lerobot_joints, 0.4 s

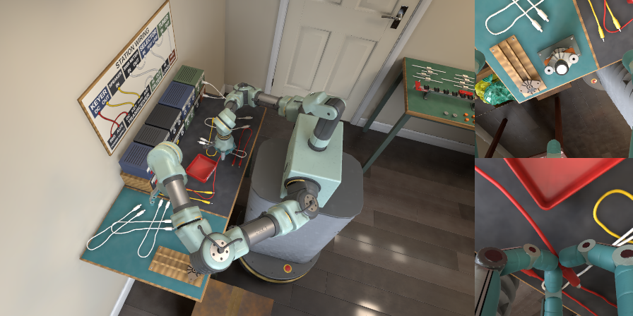R joints 71 28 -71 123 132 -136 -137, 389 -94 64, 0 0 -100, 17 -99 0, 3, tips 0 -4 132, 12 8 132, -9 5 131. L joints 120 49 -93 98 -118 136 -89, 458 282 310, 0 0 -100, 0 -100 0, 142, tips 0 82 147, 71 -41 147, -71 -41 147. Torso joints 263. Base. Camera 201 659 1190, 9 -55 -83, -97 -23 5
{"right_j1.pos": 71.1, "right_j2.pos": 27.9, "right_j3.pos": -71.5, "right_j4.pos": 123.3, "right_j5.pos": 131.8, "right_j6.pos": -136.2, "right_j7.pos": -137.4, "right_grip.pos": 2, "right_thumb_x.pos": 0.0, "right_thumb_y.pos": -4.3, "right_thumb_z.pos": 131.7, "right_index_x.pos": 11.8, "right_index_y.pos": 7.6, "right_index_z.pos": 132.0, "right_middle_x.pos": -9.2, "right_middle_y.pos": 4.9, "right_middle_z.pos": 130.5, "left_j1.pos": 120.2, "left_j2.pos": 48.7, "left_j3.pos": -92.8, "left_j4.pos": 97.6, "left_j5.pos": -118.0, "left_j6.pos": 135.7, "left_j7.pos": -89.0, "left_grip.pos": 100, "left_thumb_x.pos": 0.0, "left_thumb_y.pos": 82.0, "left_thumb_z.pos": 146.6, "left_index_x.pos": 71.1, "left_index_y.pos": -41.0, "left_index_z.pos": 146.5, "left_middle_x.pos": -71.1, "left_middle_y.pos": -41.0, "left_middle_z.pos": 146.5, "t1.pos": 263.1, "forward.pos": 0.0, "left.pos": 0.0, "turn_left.pos": 0.0}

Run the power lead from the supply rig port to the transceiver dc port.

{"right_j1.pos": 77.6, "right_j2.pos": 26.4, "right_j3.pos": -75.3, "right_j4.pos": 118.9, "right_j5.pos": 128.7, "right_j6.pos": -129.7, "right_j7.pos": -110.8, "right_grip.pos": 0, "right_thumb_x.pos": 0.0, "right_thumb_y.pos": -1.2, "right_thumb_z.pos": 129.6, "right_index_x.pos": 6.5, "right_index_y.pos": 3.5, "right_index_z.pos": 128.4, "right_middle_x.pos": -6.5, "right_middle_y.pos": 3.7, "right_middle_z.pos": 128.6, "left_j1.pos": 120.1, "left_j2.pos": 48.7, "left_j3.pos": -92.7, "left_j4.pos": 97.7, "left_j5.pos": -118.0, "left_j6.pos": 135.6, "left_j7.pos": -88.9, "left_grip.pos": 100, "left_thumb_x.pos": 0.0, "left_thumb_y.pos": 82.0, "left_thumb_z.pos": 146.6, "left_index_x.pos": 71.1, "left_index_y.pos": -41.0, "left_index_z.pos": 146.5, "left_middle_x.pos": -71.1, "left_middle_y.pos": -41.0, "left_middle_z.pos": 146.5, "t1.pos": 263.8, "forward.pos": -0.1, "left.pos": 0.1, "turn_left.pos": 0.0}
